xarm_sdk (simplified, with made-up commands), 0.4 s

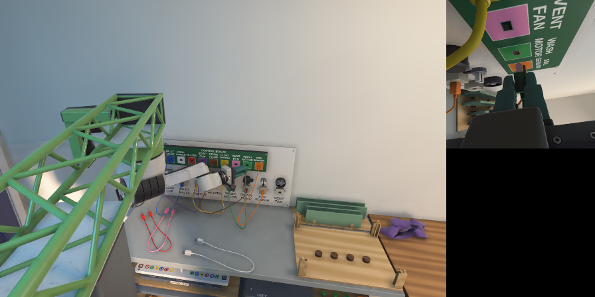R 825 -364 256, 55 -84 0, 0 1 100, 15. Base. Camera -387 -212 930, 91 -4 -42, -4 -100 0
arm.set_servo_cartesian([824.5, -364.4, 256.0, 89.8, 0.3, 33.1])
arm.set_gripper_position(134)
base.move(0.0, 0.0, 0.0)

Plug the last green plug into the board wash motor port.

arm.set_servo_cartesian([835.2, -367.3, 254.6, 89.9, 0.0, 33.1])
arm.set_gripper_position(0)
